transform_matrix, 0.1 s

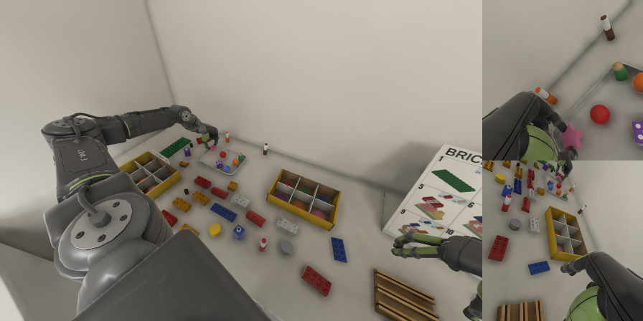R 383 -164 150, 0 1 -100, 35 94 1, 96, tips 15 -12 123, 23 101 126, 6 106 125, -10 41 66, -21 39 60. L 435 573 49, 0 0 -100, -100 2 0, 14, tips 15 -26 124, 15 -66 126, 7 -43 65, -10 -41 58, -21 -40 53. Base. Head 43 43. Camera 82 58 527, 54 49 -69, 68 -74 0
right matrix: -0.936 0.352 0.004 0.383 0.352 0.936 0.011 -0.164 0.000 0.012 -1.000 0.150; gripper: 0.096; thumb: 0.015 -0.012 0.123; index: 0.023 0.101 0.126; middle: 0.006 0.106 0.125; ring: -0.010 0.041 0.066; little: -0.021 0.039 0.060
left matrix: -0.019 -1.000 -0.004 0.435 -1.000 0.019 -0.004 0.573 0.004 0.004 -1.000 0.049; gripper: 0.014; thumb: 0.015 -0.026 0.124; index: 0.015 -0.066 0.126; middle: 0.007 -0.043 0.065; ring: -0.010 -0.041 0.058; little: -0.021 -0.040 0.053
base: 0.000 0.000 0.000
head: 0.744 0.755

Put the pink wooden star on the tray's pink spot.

right matrix: -0.936 0.352 0.005 0.383 0.352 0.936 0.012 -0.164 0.000 0.013 -1.000 0.150; index: 0.024 0.106 0.124; ring: -0.010 0.041 0.065
left matrix: -0.024 -1.000 -0.004 0.436 -1.000 0.024 -0.004 0.556 0.004 0.004 -1.000 0.086; gripper: 0.000; thumb: 0.016 -0.036 0.122; index: 0.016 -0.056 0.123; middle: 0.007 -0.044 0.064; ring: -0.010 -0.041 0.057; little: -0.021 -0.040 0.052
head: 0.743 0.755
